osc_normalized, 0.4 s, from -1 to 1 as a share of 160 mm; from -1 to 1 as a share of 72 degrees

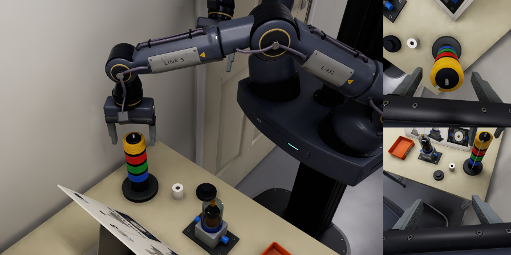R 275 -194 1098, 48 38 -79, 62 -78 0, 86. L 548 -156 993, 0 -1 -100, 78 -62 1, 86. Base. Camera 822 477 1622, -44 -61 -66, -82 58 1

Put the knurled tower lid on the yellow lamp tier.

[0.000, 0.000, 0.000, 0.000, 0.000, 0.000, -0.56, -0.107, 0.199, 0.335, 0.006, -0.004, 0.136, -0.05, 0.000, 0.000, 0.000]
